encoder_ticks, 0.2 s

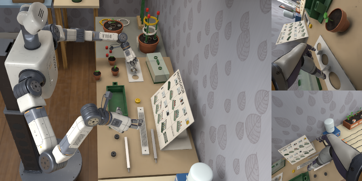R joints 37 49 10 113 -111 93 -104, 543 -328 1244, 29 77 -57, 86 -47 -19, 96, tips 15 -12 123, 24 105 124, 6 106 125, -10 40 66, -21 39 60. L joints 25 53 -21 56 104 -63 -123, 570 505 825, 49 8 -87, -16 99 0, 69, tips 15 10 124, 16 -104 124, 6 -43 74, -10 -40 66, -21 -39 59. Torso joints 759. Camera 522 -1214 2295, 3 71 -71, 100 2 7
2472,2601,2160,3338,782,3106,860,96,15,-12,123,24,105,124,6,106,125,-10,40,66,-21,39,60,2327,2649,1812,2684,3227,1334,646,69,15,10,124,16,-104,124,6,-43,74,-10,-40,66,-21,-39,59,759

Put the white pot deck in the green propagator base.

2473,2600,2159,3337,782,3105,859,96,15,-12,123,24,106,124,5,106,125,-10,40,66,-21,40,60,2334,2635,1810,2661,3223,1335,629,54,15,-2,125,16,-94,126,6,-43,74,-9,-40,66,-21,-39,60,759
